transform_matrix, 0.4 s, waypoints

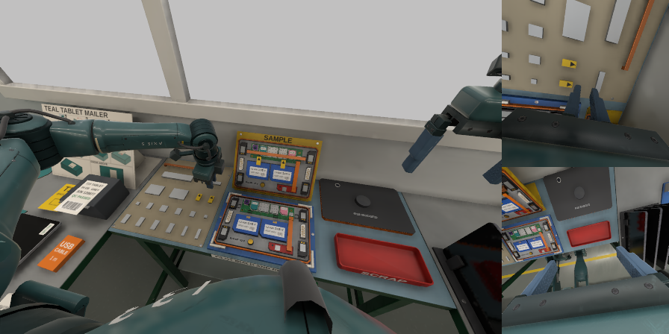R 386 -255 1059, 0 0 -100, 0 -100 0, 110. L 484 230 810, 14 10 -98, 99 -1 14, 18. Base. Head 12 43. Camera 110 17 1266, 71 15 -69, 21 -98 0
right matrix: 1.000 0.000 0.001 0.386 0.000 -1.000 0.001 -0.255 0.001 -0.001 -1.000 1.059; gripper: 0.110
left matrix: -0.007 0.990 0.141 0.484 0.995 -0.007 0.104 0.230 0.104 0.141 -0.985 0.810; gripper: 0.018
base: 0.000 0.000 0.000
head: 0.209 0.758

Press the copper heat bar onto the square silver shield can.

right matrix: 1.000 0.000 0.001 0.386 0.000 -1.000 0.001 -0.255 0.001 -0.001 -1.000 1.058
left matrix: -0.002 0.980 0.200 0.564 1.000 0.001 0.006 0.336 0.006 0.200 -0.980 0.803
